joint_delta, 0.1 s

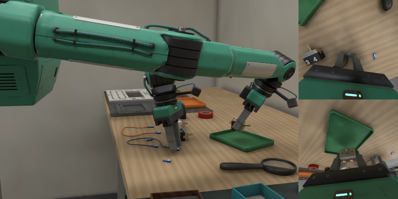R joints 80 1 -87 32 -71 97 -119, 706 -8 881, -42 26 -87, -50 -87 -1, 45. L joints 80 15 -99 106 -115 76 -114, 500 -56 838, 19 -11 -97, -50 -87 0, 28. Torso joints 617. Camera 349 -927 1150, 8 98 -20, 100 -9 -1

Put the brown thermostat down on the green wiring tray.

R488488496473495493482490 L523512517524524517502500
